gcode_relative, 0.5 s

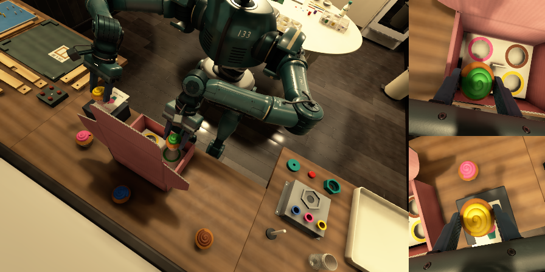R 522 -241 155, 43 -3 -90, -7 -100 0, 50. L 516 54 134, 42 0 -91, -2 -100 -1, 50. Base. Camera 788 222 715, -51 -14 -85, -50 85 16

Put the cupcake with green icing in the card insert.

T1 G91 G1 X0.0 Y0.0 Z0.0 A0.0 B0.0 C0.0 S48.8
T2 G91 G1 X-1.9 Y-4.9 Z-6.0 A0.1 B-0.1 C1.2 S49.6
